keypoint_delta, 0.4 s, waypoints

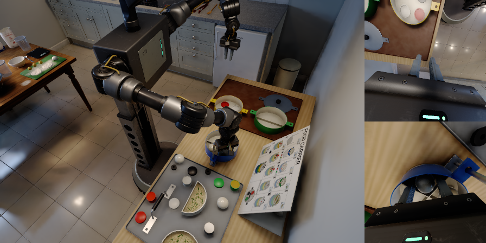R 163 976 623, 0 100 1, -96 0 -28, 52. L 234 721 1150, 0 100 0, -83 0 55, 22. Base. Camera 1013, -5 75 66, 100 7 0

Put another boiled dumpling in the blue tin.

R500494500505501501496501499 L500500500 B500500500
